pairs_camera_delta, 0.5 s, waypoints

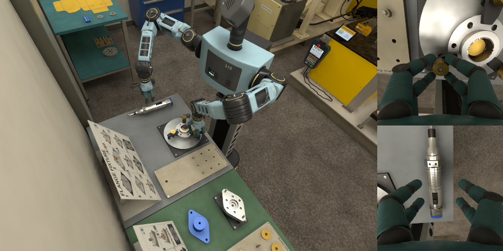R -247 -173 1322, -5 59 81, -43 -74 51, 59, tips 19 -38 131, 19 38 131, -19 37 131, -19 -38 131. L 39 36 1234, -5 59 81, -59 -67 45, 14, tips 18 15 131, 19 -15 131, -19 -15 131, -19 15 131. Base. Camera 1079, 5 -59 -81

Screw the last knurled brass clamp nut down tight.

R: position x=+0 y=+0 z=+0 rotation rx=+0.0 ry=+0.0 rz=+0.1 grip=+1 thumb thumb_x=+0 thumb_y=+0 thumb_z=-1 index index_x=+0 index_y=+1 index_z=+0 middle middle_x=+0 middle_y=+1 middle_z=+0 ring ring_x=+0 ring_y=-1 ring_z=+0 | L: position x=+0 y=+0 z=+0 rotation rx=+3.2 ry=-43.8 rz=-60.0 grip=-1 thumb thumb_x=+0 thumb_y=+1 thumb_z=+0 index index_x=+0 index_y=+0 index_z=+0 middle middle_x=+0 middle_y=+0 middle_z=+0 ring ring_x=+0 ring_y=+1 ring_z=+0 | base forward=+0 left=+0 turn_left=+0.0
